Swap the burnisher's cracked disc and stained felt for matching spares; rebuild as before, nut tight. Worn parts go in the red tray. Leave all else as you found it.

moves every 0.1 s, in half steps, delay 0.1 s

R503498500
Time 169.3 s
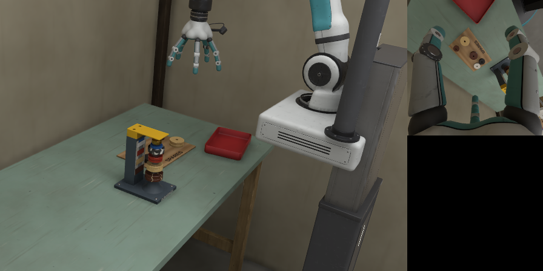C525 R504610643500600500448500414158t500410647i585472647m553573647r447573647l415472647e578501590

R500500494500504500500
R494504484500510500500
R482508465500522500500
R469514444500536500500
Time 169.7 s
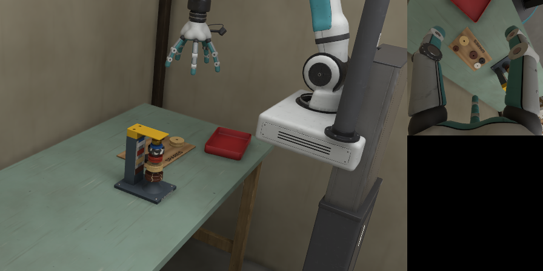C525 R502611641500600500443500418158t500410647i585472647m553573647r447573647l415472647e577501590

R459520430500548500500
R451524421500554503500
R448526415500556503500
R450526414499558501500
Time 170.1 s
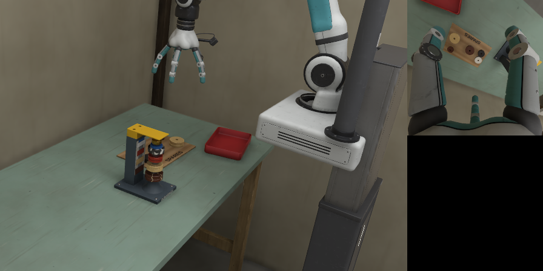C525 R492616625500600500417500444158t500410647i585472647m553573647r447573647l415472647e573502587

R450526414499560501500
R450526414499560501500
R448526415499558501500
R448524415499558501500
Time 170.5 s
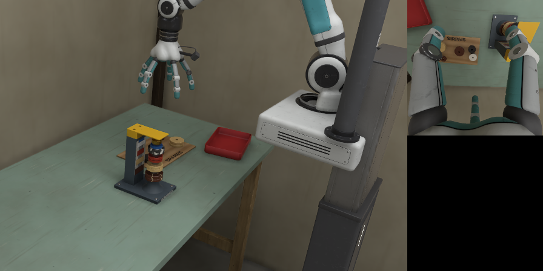C525 R480622605500600500401500485158t500410647i585472647m553573647r447573647l415472647e565505583

R449526416499558501500
R449526416499558501500
R456534424499552501500
R464544438499542501500
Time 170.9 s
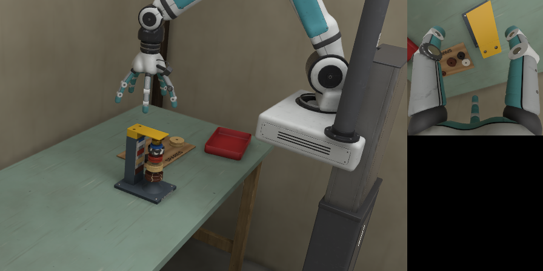C525 R469629586500600500404500529158t500410647i585472647m553573647r447573647l415472647e555509578

R478544463499528501500
R492534485499514501500
R502518496
R503506500
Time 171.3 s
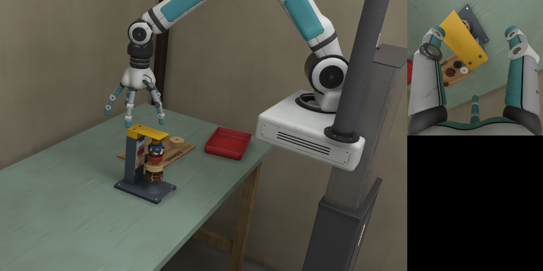C525 R464637579500600500411500545158t500410647i585472647m553573647r447573647l415472647e547515576

R503500500
hold
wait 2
R504496502
R507496502
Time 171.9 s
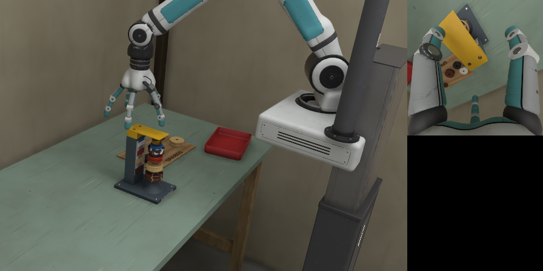C525 R464638579500600500411500545158t500410647i585472647m553573647r447573647l415472647e547515576

R507496502
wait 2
Rt500497499i498501500m499498500r501499500l502501500
Rt500483490i493502501m496494501r504494501l507502501
Rt500472481i478507506m486481506r514481506l522507506
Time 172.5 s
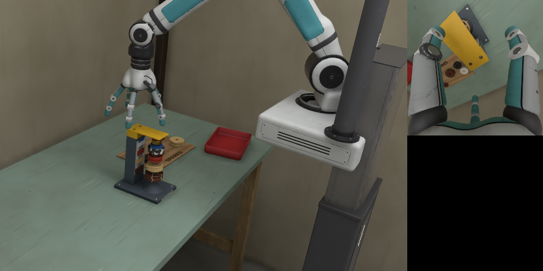C525 R465638579500600500411500545158t500410647i585472647m553572647r447573647l415472647e547515576

Ri478507505m486481505r514481505l522507505
Ri479507504m486481504r514481504l521507504
Ri486504501m486481502r514481502l514505501
Ri490503499m488484499r512484499l510503499
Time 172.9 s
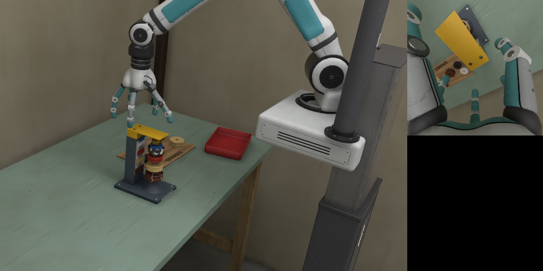C525 R465638579500600500411500545150t500383629i563479652m539553652r461554652l437479652e547515576

Rt500499499i493502499m491488499r509487499l507502499
Ri493502498m494492498r506492498l507502498
Ri494502498m495493497r505493497l506502498
Ri494502498m496494497l506502498
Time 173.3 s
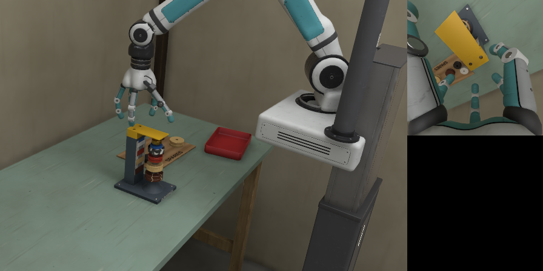C525 R465638579500600500411500545125t500381627i553483651m527538651r473537651l447483651e547515576

Ri494502497m496495497r504495497l506502497
Ri494502497m497496497r503496497l506502497
R503500500
R501510499
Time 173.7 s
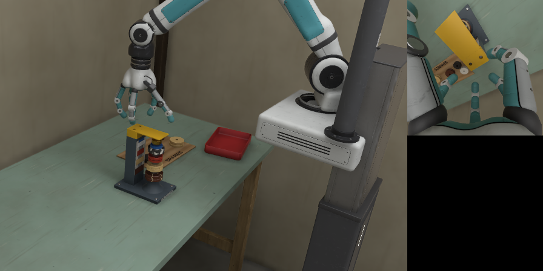C525 R465638579500600500411500545114t500381627i545485648m522531648r478531648l455485648e547515576

R502522496
R503538495
R503548495
R503540497
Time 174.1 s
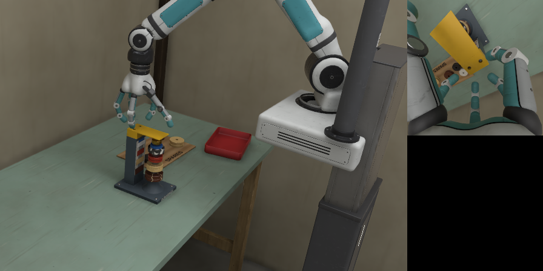C525 R464643578500600500411500545111t500381627i543486647m521529646r479529646l457486647e545517575

R503524500
R504508502501500501500
hold
hold
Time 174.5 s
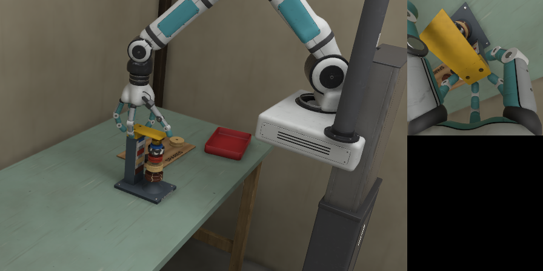C525 R464649578500600500411500545111t500381627i543486647m521529646r479529646l457486647e542519575

hold
Ri490503500m494491500r506491500l510503500
hold
R503498500m494491500r506491500
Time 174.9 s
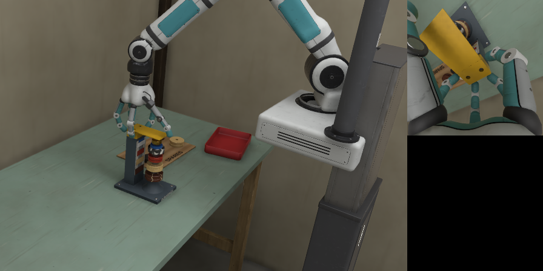C525 R465649578500600500411499545106t500381627i539487647m519526647r481526647l461487647e542519575

hold
Ri495502500m497496500r503497500l502501500
Ri494503499m496495499r503496499l503502499
Ri492504498m495494499r504495499l505503499
Ri492505497m495494498r504494498l506503498
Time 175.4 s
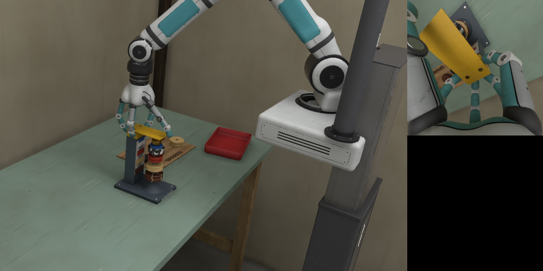C525 R464649578500600500411499545097t500381627i534489647m515521647r485521647l465489647e542519575

Ri491505496m496494497r504493497l508503498
Ri491505496m497494496
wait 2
R504488502
R504478502
R506468500
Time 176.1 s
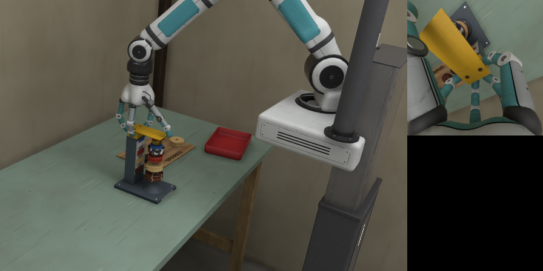C525 R464648578500600500411499545094t500381627i534490647m513519646r487519647l466489647e543518575

R501462501500504500500
R491458511500516500500
R476460521500532500500
R451480538500558500500
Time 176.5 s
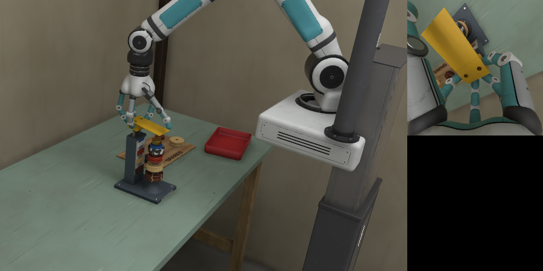C525 R464641579500600500413499550092t500381627i533490647m512518646r487518646l466489647e545516575

R435504553500582500500
R426518561500592500500
R426518561500594500500
R427518560501594501500
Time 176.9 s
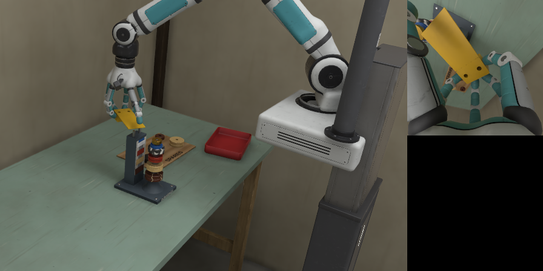C525 R450641589501600500453500588092t500381627i533490647m512518646r487518646l466489647e536525580

R429524558501592501500
R435542556501586501500
R442564549503574503500
R460586533501550504500
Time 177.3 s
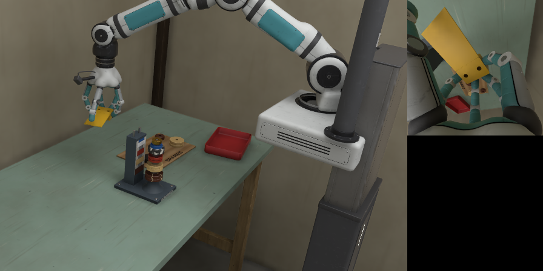C525 R432650603501600501527499596092t500381627i533490647m512518646r487518646l466489647e522547587

R481598517500528503500
R494604508501512501500
R500606503501504501500
R504600499
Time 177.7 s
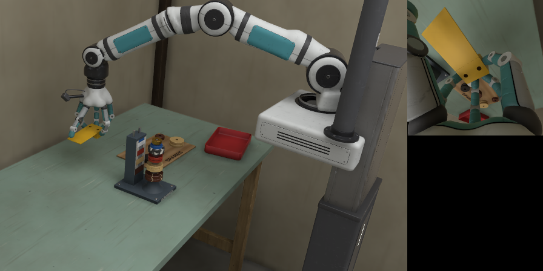C525 R427669607501600501545499589092t500381627i533490647m512518646r487518646l466489647e517561589

R504590499
R503570500
R503550500
R503528500
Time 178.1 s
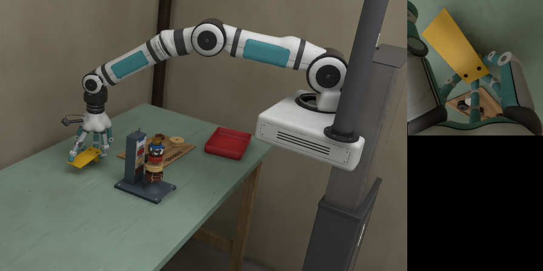C525 R427689607501600501546499589092t500381627i533490647m512518646r487517646l466489647e514576590

R504514502
R501502501
Ri500498500m503503502r498503501l501500499
R503500500i499497500m505504502r496505501l502500498
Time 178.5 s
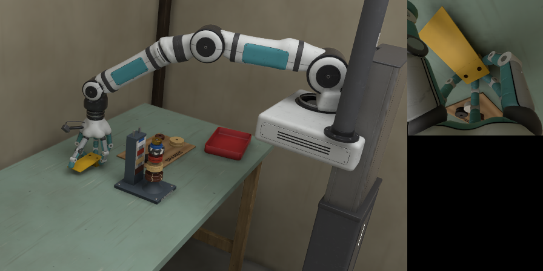C525 R427693607501600501545499589092t500381627i533491646m512518645r487517646l466489647e514579590

Ri499496500m507506503r494507501l503500498
Ri497497500m503502501r497504501l505500498
Ri496499500m499500500r500499500l506500499
Ri508496500m503506499r496505500l494497499
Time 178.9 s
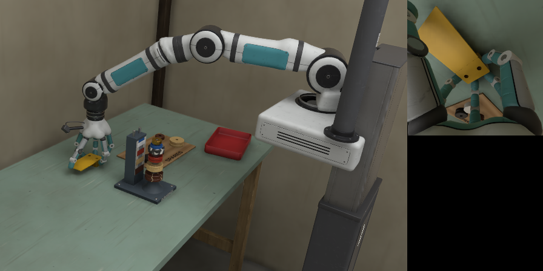C525 R427694607501600501545499589101t500381627i534487647m518522648r483523647l466489646e514579590

Ri512496499l489496499
Ri511498498l490497498
Ri505500499l493498500
Ri499502500l500500501
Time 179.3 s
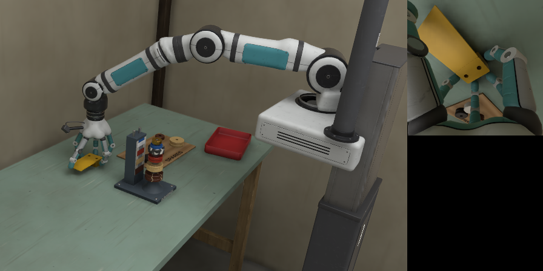C525 R427694607501600501545499589108t500381627i543484646m520527647r480527647l458486645e514579590

Ri496502501l502501502
Rr500500499
hold
Ri499501500
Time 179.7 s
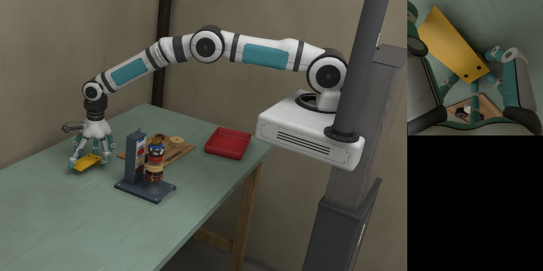C525 R427694607501600501545499589109t500381627i542486647m521528647r479528647l458486647e514579590

Rl501500500
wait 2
R503476500
R504452499
R507426496499502501500
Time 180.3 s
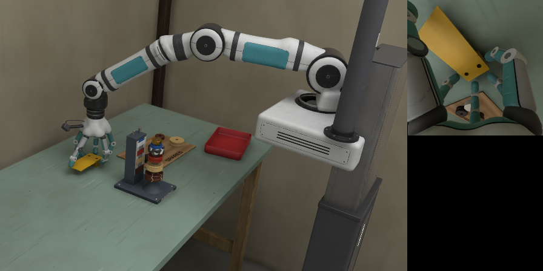C525 R427689607500600501545499589109t500381627i541487647m521528647r479528646l459486647e514575590

R515412492500504500500
R526404484500510500500
R540408475500518500500
R551416467500522500500
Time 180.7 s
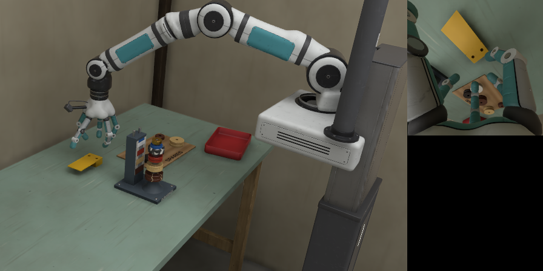C525 R431672604500600501551499586109t500381627i541487647m521528647r479528646l459486647e517560588

R559422461499524499500
R563424457499526499500
R563426457500528500500
R562426458500528500500
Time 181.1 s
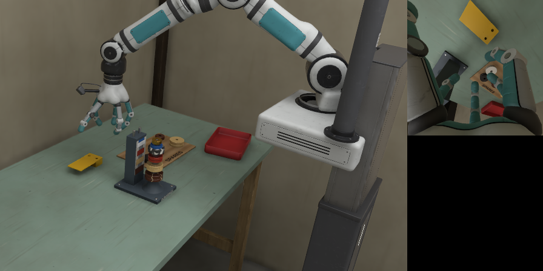C525 R444655595500600501566500575109t500381627i541487647m521528647r479528646l459486647e527538584

R562426458499528499500
R563426460499528499500
R563428457499526499500
R566434454499528499500
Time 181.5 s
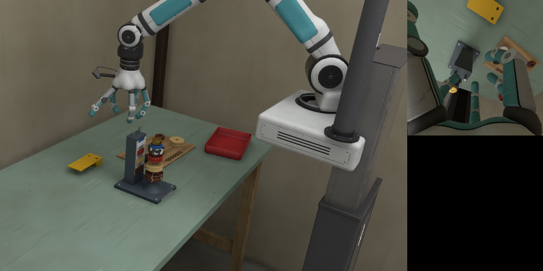C525 R457639586499600501580500559109t500381627i541487647m521528647r479528646l459486647e540521579

R571448453499530499500
R574484450499532499500
R572520452499532499500
R562542458499528499500
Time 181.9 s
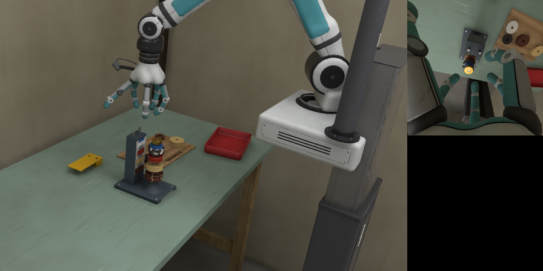C525 R472633575500600500592500539109t500381627i541487647m521528647r479528646l459486647e554510574

R550546466500522500500
R535538479500514500500
R519524491500506500500
R509512498
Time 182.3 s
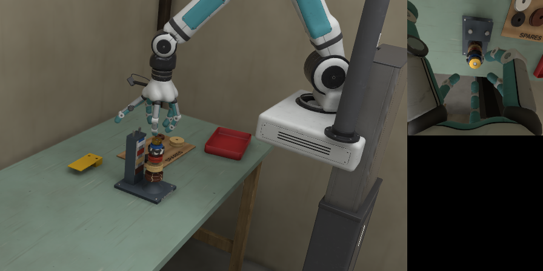C525 R482642569500600500597500525109t500381627i541487647m521528647r479528646l459486647e556509572

hold
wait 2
Rt500506505i488504500m496495499r504495500l512504500
Rt500521515
Rt500526517i488504500l512504500
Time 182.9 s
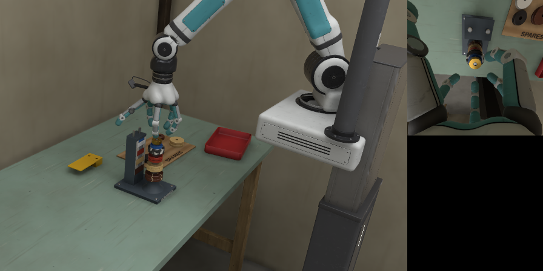C525 R482643569500600500597500525108t500382628i540487647m520528647r480527646l461487647e555509571

Rt500537516m498498500
Rt500541511
Rt500542507
Rt500542500
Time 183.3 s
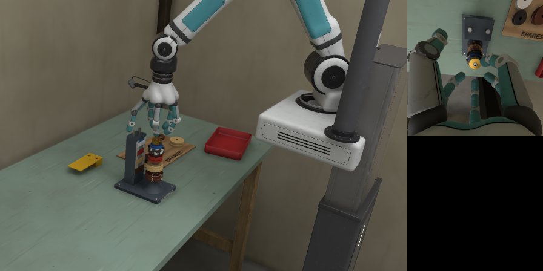C525 R482643569500600500597500525074t500421649i528491647m517523646r483523646l472491647e555509571

Rt500536496
hold
hold
Rt500504499
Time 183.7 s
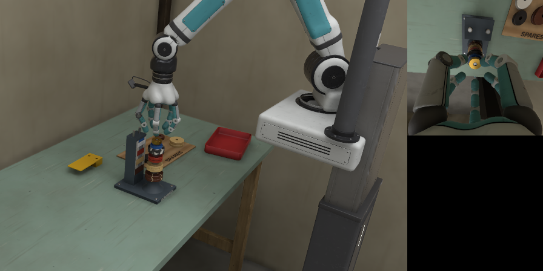C525 R482643569500600500597500525043t500468648i528491647m517523647r483523646l473491647e555509571

hold
R503500500
R503508500500502500500
R501518501
R501530501500504500500
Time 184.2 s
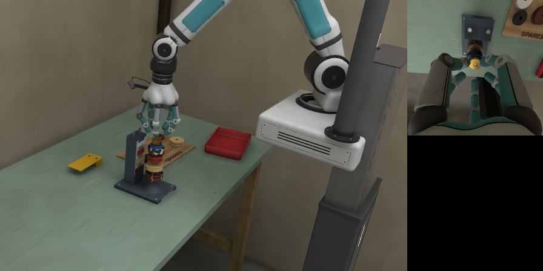C525 R482644569500600500597500525041t500471647i528491647m517523647r483523646l473491647e555509571

R503538500
R503532500499502501500
R504518502
R504506502
